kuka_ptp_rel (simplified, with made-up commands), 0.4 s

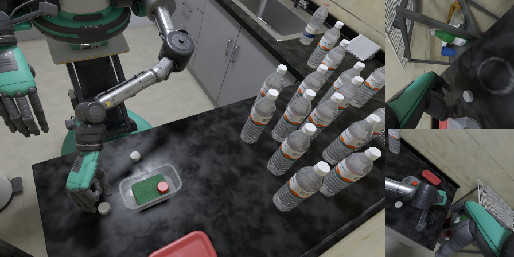R joints 88 63 -50 130 70 -98 58, 458 -194 243, 0 0 -100, 100 0 0, 96, tips 15 -12 123, 21 106 124, 4 106 125, -13 107 122, -28 104 102. L joints 86 2 -83 71 34 -58 7, 638 -133 65, 51 29 -81, -50 87 0, 20, tips 15 -22 124, 15 -72 126, 7 -43 74, -10 -40 66, -21 -39 60. Torso joints 192. Camera 910 -116 689, -48 39 -78, 46 87 15

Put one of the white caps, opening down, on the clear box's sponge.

R: PTP_REL {A1 0.02, A2 -0.06, A3 -0.02, A4 -0.04, A5 -0.03, A6 -0.03, A7 0.00}
L: PTP_REL {A1 -0.99, A2 0.01, A3 -0.32, A4 -0.45, A5 -0.83, A6 0.80, A7 0.64}
L: GRIP(27.7)
L: SET_thumb({thumb_x 0.8, thumb_y 5.8, thumb_z 0.0})
L: SET_index({index_x 0.1, index_y -6.3, index_z 0.0})
